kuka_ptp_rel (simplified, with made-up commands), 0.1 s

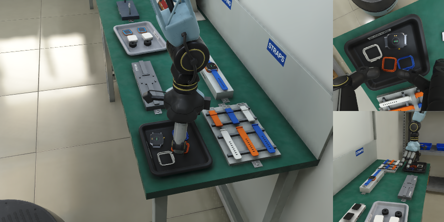R joints 32 50 5 109 -10 21 -67, 601 -292 39, 0 0 -100, 67 74 0, 38, tips 0 -32 158, 30 119 162, 0 29 159, -30 119 162. Torso joints 607. Camera 183 -830 712, 43 63 -64, 84 -55 2

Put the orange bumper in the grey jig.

PTP_REL {A1 -0.24, A2 0.71, A3 -0.29, A4 -0.41, A5 0.34, A6 -0.38, A7 0.72}
GRIP(38.3)
SET_index({index_x 0.0, index_y -1.0, index_z 0.8})
SET_ring({ring_x 0.0, ring_y -1.0, ring_z 0.8})
